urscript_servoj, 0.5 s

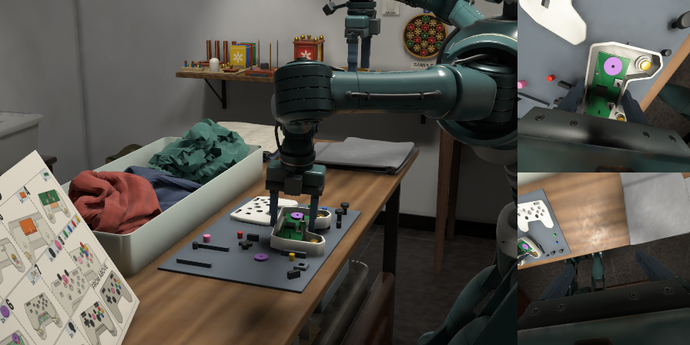R joints 122 60 -96 113 -67 103 -125, 378 -261 1130, 0 0 -100, 0 -100 0, 110. L joints 96 43 -115 117 81 -64 -3, 402 147 875, 8 -7 -99, -98 -19 -7, 65. Torso joints 397. Base. Camera -34 1413 1381, 36 -89 -29, -93 -37 -1
servoj([2.1327, 1.0494, -1.6837, 1.9763, -1.1612, 1.8021, -2.1820]) # right
rq_move(0) # right
servoj([1.6815, 0.7420, -2.0123, 2.0404, 1.4083, -1.1215, -0.0553]) # left
rq_move(104) # left
set_torso([0.397])
set_base([0.000, 0.000, 0.0000])

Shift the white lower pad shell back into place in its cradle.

servoj([1.6961, 0.6905, -2.0008, 1.9960, 1.4971, -1.1879, -0.2182]) # left
rq_move(117) # left
set_base([0.000, 0.000, -0.0002])
